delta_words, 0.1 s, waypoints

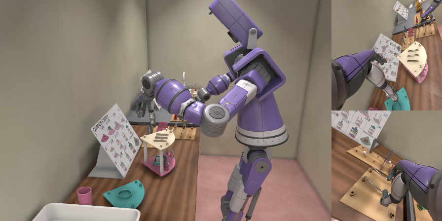R 122 694 1815, -9 99 -8, -99 -8 13, 20, tips 16 19 107, 18 65 108, 6 44 74, -9 41 66. L -92 445 1209, 0 100 1, 49 1 -87, 96, tips 15 12 123, 24 -105 124, 6 -106 125, -10 -41 66. Base. Camera 1566, 0 32 95, 100 1 0

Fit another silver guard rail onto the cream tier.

R down 16 away 2 tipaway 0 close 9t501509498i502493497m500500499r500500499 L left 25 up 45 near 78 ccw 15t500499500i500499500m500500500r500500499 B501500500
